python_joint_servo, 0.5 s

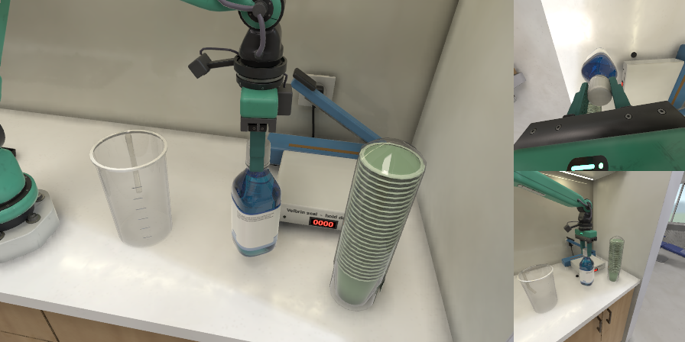R joints -4 22 84 73 -6, 488 36 235, 0 0 -100, -17 99 0, 37. Camera 566 -431 553, -13 79 -59, 98 18 3
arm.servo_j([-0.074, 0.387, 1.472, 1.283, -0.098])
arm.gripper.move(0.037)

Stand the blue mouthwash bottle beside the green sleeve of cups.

arm.servo_j([0.021, 0.532, 1.347, 1.265, -0.099])
arm.gripper.move(0.000)
